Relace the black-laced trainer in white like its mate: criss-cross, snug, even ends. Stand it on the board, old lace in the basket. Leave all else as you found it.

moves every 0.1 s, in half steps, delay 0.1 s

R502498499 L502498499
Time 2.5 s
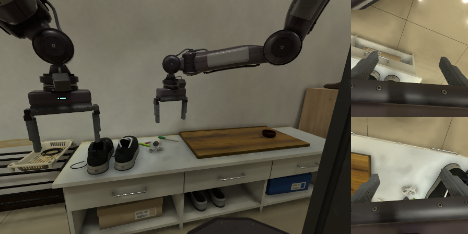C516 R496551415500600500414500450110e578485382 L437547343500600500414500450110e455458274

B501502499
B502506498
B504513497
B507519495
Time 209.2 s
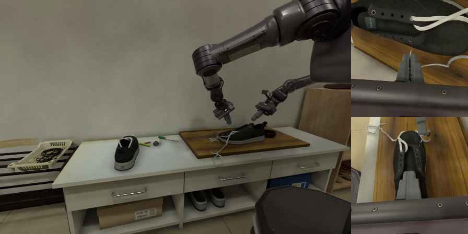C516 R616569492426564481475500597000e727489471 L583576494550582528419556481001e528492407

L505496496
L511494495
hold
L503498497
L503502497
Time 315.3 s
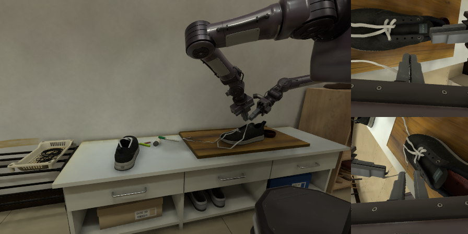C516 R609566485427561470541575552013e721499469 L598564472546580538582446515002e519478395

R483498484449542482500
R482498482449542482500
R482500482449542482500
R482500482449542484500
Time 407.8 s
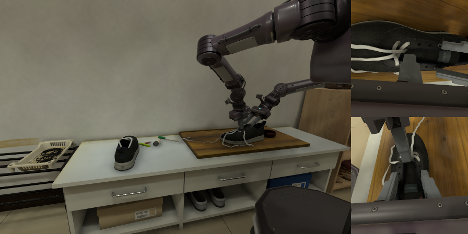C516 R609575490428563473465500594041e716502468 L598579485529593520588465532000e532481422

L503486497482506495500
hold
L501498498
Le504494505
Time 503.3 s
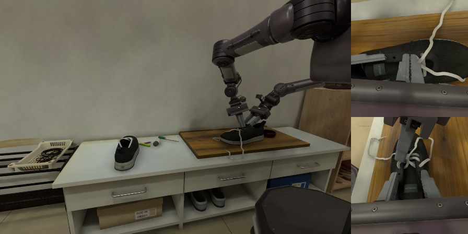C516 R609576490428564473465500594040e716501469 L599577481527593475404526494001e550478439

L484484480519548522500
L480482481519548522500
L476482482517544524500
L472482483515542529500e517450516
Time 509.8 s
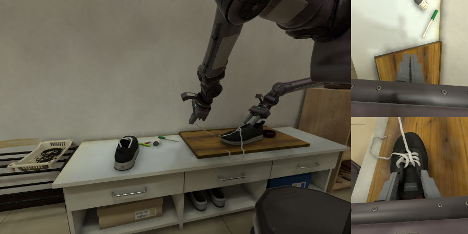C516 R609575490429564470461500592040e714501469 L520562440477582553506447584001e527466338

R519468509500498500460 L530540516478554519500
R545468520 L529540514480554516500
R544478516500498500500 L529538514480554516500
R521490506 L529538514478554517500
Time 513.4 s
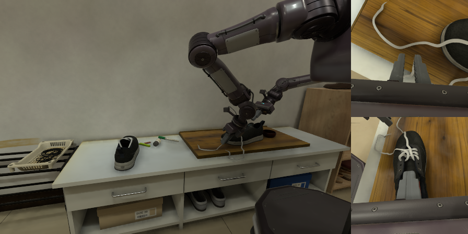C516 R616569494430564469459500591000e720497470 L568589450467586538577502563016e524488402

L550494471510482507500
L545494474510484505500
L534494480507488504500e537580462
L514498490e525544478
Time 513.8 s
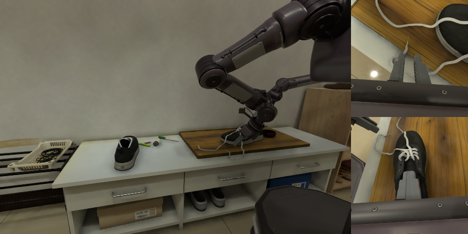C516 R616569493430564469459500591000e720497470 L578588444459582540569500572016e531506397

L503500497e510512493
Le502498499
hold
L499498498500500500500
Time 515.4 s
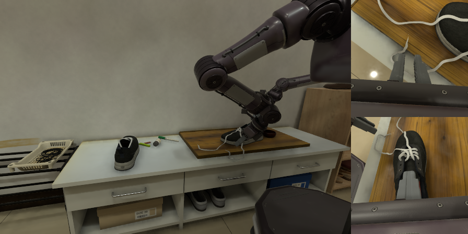C516 R616569493430564469459500591000e720497470 L578588444458582539569500573016e528503391

hold
hold
hold
hold
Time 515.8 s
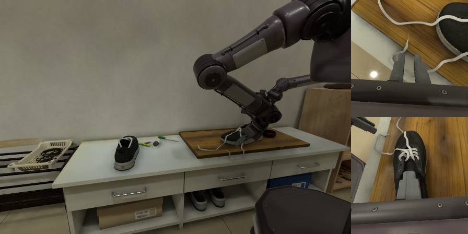C516 R616569494430564469459500591000e720497470 L578588444458582540569500572016e527502391

hold
Le506508505
hold
Le510512505
Le512518507
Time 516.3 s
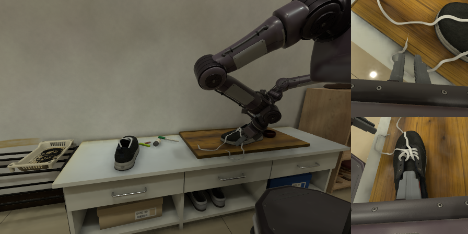C516 R616569494430564469459500591000e720497470 L578588444458582540569500572016e528503393

Le514518506
Le514518506
Le516520506
Le519524501
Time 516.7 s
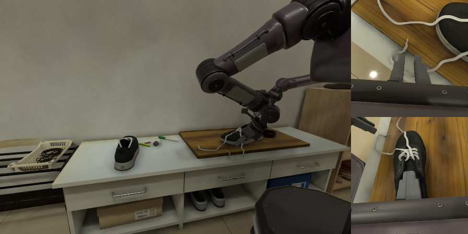C516 R616569494430564469459500591000e720497470 L578588444459582540569500572016e531507394

L493508504503506503500e485458534
L477524513511520509500e483394611
L463536521517530514500e504386641
L452544527520538517500e527428619
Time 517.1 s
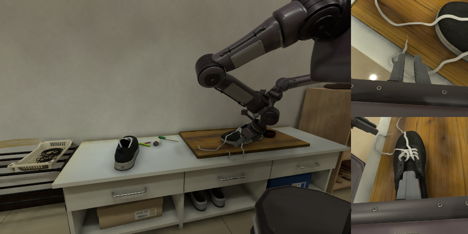C516 R616569494430564469459500591000e720497470 L577591446459579546574499567016e530495409

L442542523520536517500e511560447
L445534520517528514500e509628310
L436518517520522517497
L411498509
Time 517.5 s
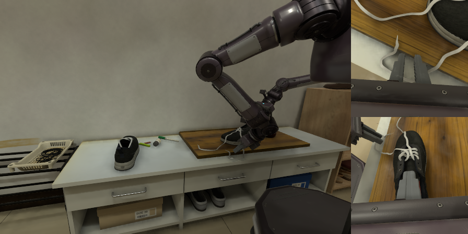C516 R616569494430564469459500591000e720497470 L581601449469580552583495556016e531504400

hold
L445496497507498517497
hold
L496502501501498502497
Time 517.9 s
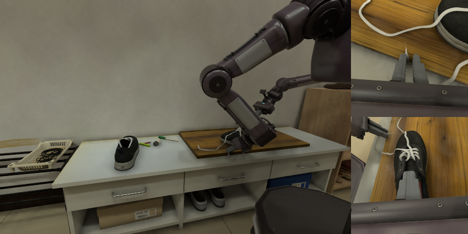C516 R616569493430564469459500591000e719497470 L570600449464571560586500552011e532509389

L498502501
L498502501500498500497
hold
hold
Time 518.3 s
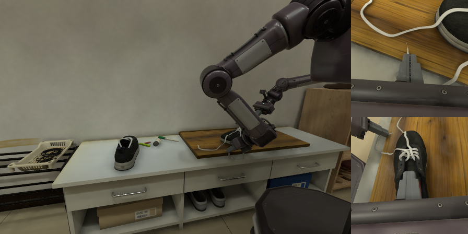C516 R616569493430564469459500591000e719497470 L570600449463571560585501552000e532509389

hold
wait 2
L501498502502500499515
L501496502
L499496502
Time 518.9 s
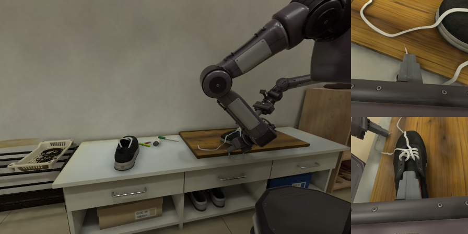C516 R616569494430564469459500591000e719497470 L570599449463571560585501552000e532509389

hold
L493496506500492500500
L490498507500486500500
L491502505502490499500
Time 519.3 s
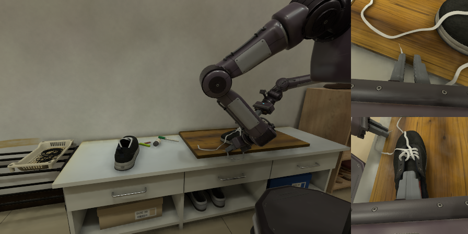C516 R616569494430564469459500591000e719497470 L569599450461570559584501555015e532510389

L496508501500494500500
L498506501
hold
L499506498499500498497
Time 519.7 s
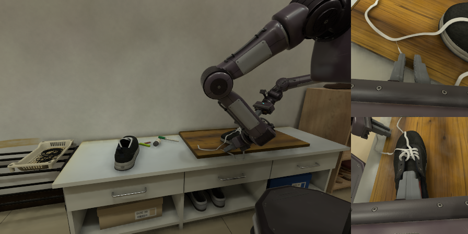C516 R616569494430564469459500591000e719497470 L568599451458570557581501558015e533510390

L499506498499500498496
hold
hold
hold
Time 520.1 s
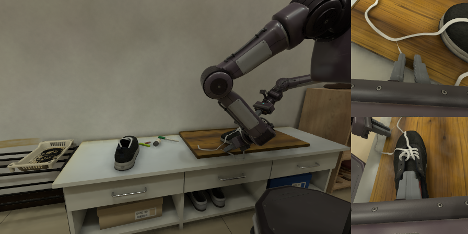C516 R616569493430564469459500591000e719497470 L568599451458570557581500559014e533510389

L501504498500502500497
hold
L502506499499500498497
L502504499499500498500
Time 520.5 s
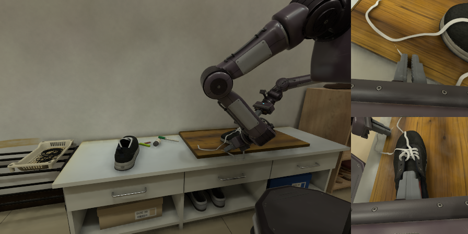C516 R616569494430564469459500591000e719497470 L567599451458570558581501558000e533510389

L503504497
hold
hold
hold
L505494494499498498506
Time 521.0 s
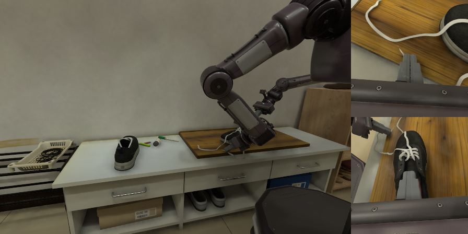C516 R616569494430564469459500591000e719497470 L567599451458570558581500559000e533510389

L506482492498492499510
L509478487497484497500
L511478482497476497517
L513478480495472497500e522508552
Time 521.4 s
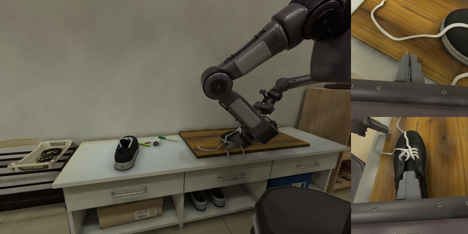C516 R616569494430564469459500591000e720497470 L569595449453572551574500567016e534511392

L513480480494474495500e524494574
L507486488498484499500e514496556
L503496495500494500500e508498521
Le502500501
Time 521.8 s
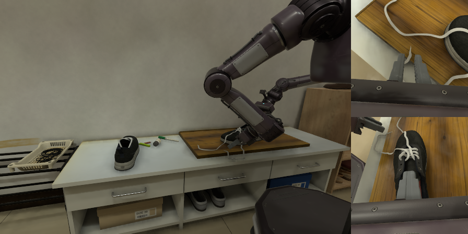C516 R616569494430564469459500591000e720497470 L570593446449574543565500576017e538510403

L501498498
L500500500501502502500
L489516514504512505500e486512444
L480532525506522507500e478512419
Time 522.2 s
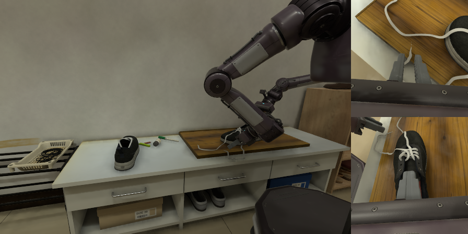C516 R616569494430564469459500591000e720497470 L569594448449573546568500574017e537511399

L481532514506518505500
L493524506
hold
L500502500
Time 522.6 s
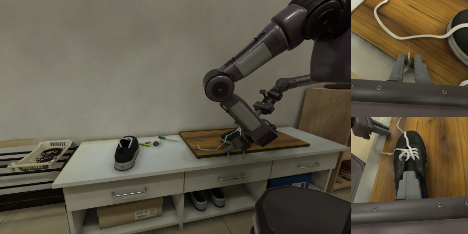C516 R616569494430564469459500591000e720497470 L567600450451570552573500568017e535512392

L500502500500502500497
hold
hold
L499502498500500500496
hold
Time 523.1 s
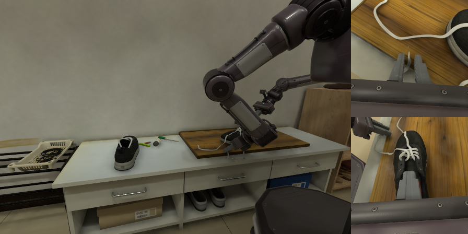C516 R616569494430564469459500591000e719497470 L567600450452570552573500568017e535512392

L502502499500500500497
hold
L502502499500500500497
hold
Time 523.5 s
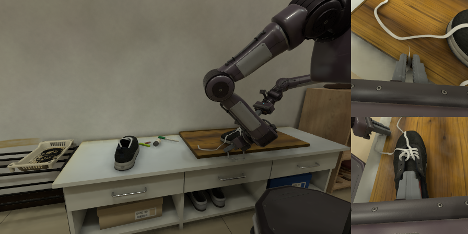C516 R616569494430564469459500591000e719497470 L567600450451570552573500568006e535513393

L501502498499502498497
hold
L501502498498500501500
hold
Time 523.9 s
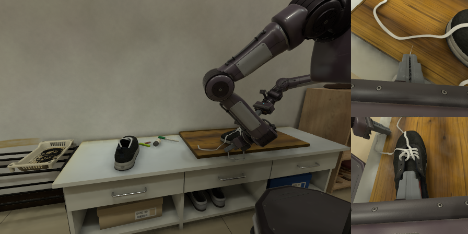C516 R616569494430564469459500591000e719497470 L567600450452570552574500568001e535512392

L501502498500500500500
hold
hold
hold
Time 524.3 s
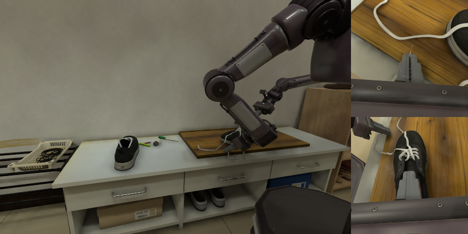C516 R616569494430564469459500591000e720497470 L567600450452570552573500568001e535512392

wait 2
L499476498
R502498499 L499450498
L493436496501496496500
L485438490501490489500
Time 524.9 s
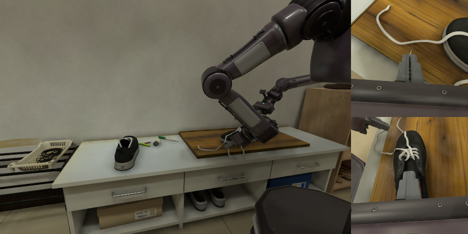C516 R616569494430564469459500591000e720497470 L566591450452571552573499569001e532508393

L478446488503486482500
L471452486505484480500
L468454484504482478500
L471458486504482478500
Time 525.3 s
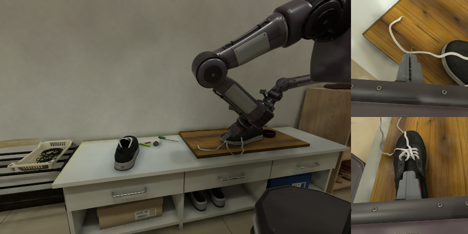C516 R616569494430564469459500591000e720497470 L560580447457577548563487577001e523497376

L475462486505486482500
L478466488504488484500
L478466490503486482500
L473464487505484480500
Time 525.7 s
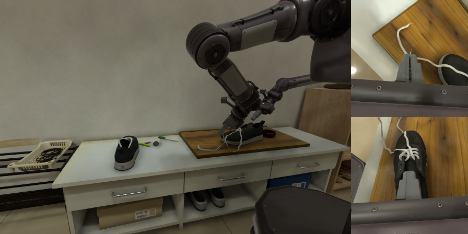C516 R616569494430564469459500591000e720497470 L554572445463581546551477583001e519483363

L467456487503482476500
L463450486505478474500
L459446495504474472500
L460440514505472467500
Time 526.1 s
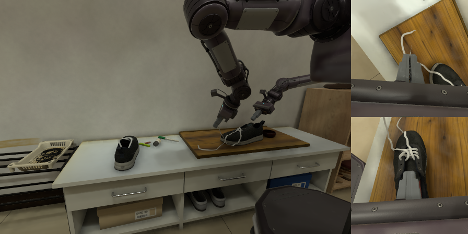C516 R616569494430564469459500591000e720497470 L546561443472586544532465588001e517463362

L463440536506472465500
L466444556506472465500
L470446569504472465500
L473448577505472467500
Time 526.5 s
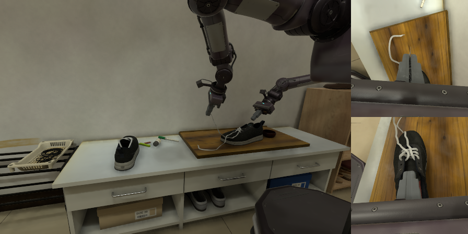C516 R616569494430564469459500591000e720497470 L538549454486589543502457590001e517458362

L475448578507474467500
L474448576507474467500
L482458572505472467500
L497474568503470468500
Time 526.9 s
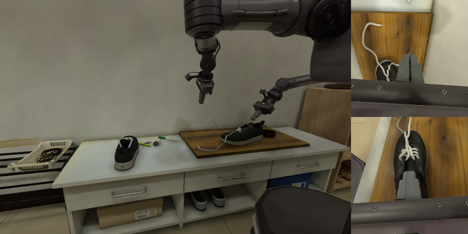C516 R616569494430564469459500591000e720497470 L532539471501589545472457586001e517474368

L514496556497468470500
L531514543489462468500e513560571
L544530535484458467500e510532570
L551540531484458467500e510516562
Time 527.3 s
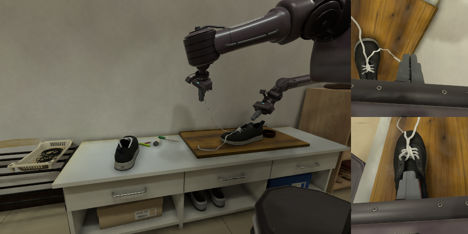C516 R616569494430564469459500591000e720497470 L538541482511591540440474575001e519487382

L555546530484458467500e510510555
L557546529484458467500e514516554
L558546529482458468500
L558546529482458468500
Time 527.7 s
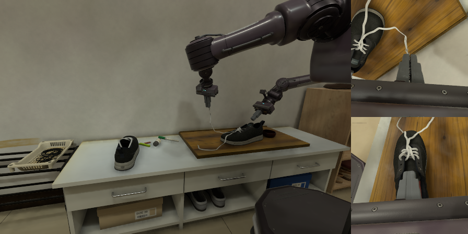C516 R616569494430564469459500591000e720497470 L550552489523591534415501553001e522491394

L558546529484458467500
L557544529484458465500
L560536528484460467500
L565530523483460470500
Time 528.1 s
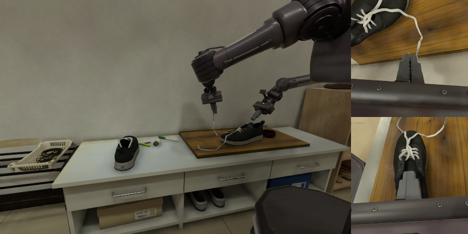C516 R616569494430564469459500591000e720497470 L563562496536588531407530522001e529500402

L572522517483460478500
L580514510481464487500
L588506501479468492500
L593498498477468494500e535516540
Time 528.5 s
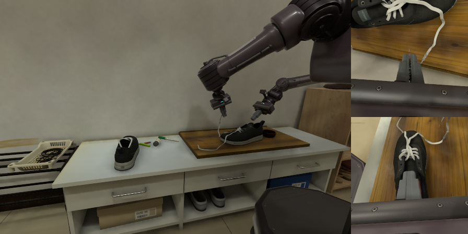C516 R616569494430564469459500591000e720497470 L581566498539588528410543490001e536506408

L582500495482474497500e525504534
L560512493489482497500e517502522
L541524490493490498500
L526532488498496499500
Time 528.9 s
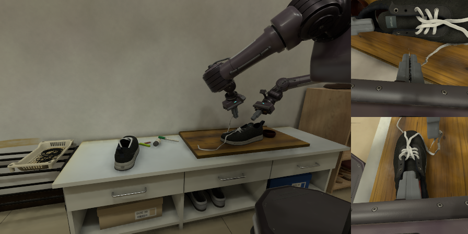C516 R616569494430564469459500591000e720497470 L595569497536590525414543473001e540508412

L514524492
L507510494
hold
hold
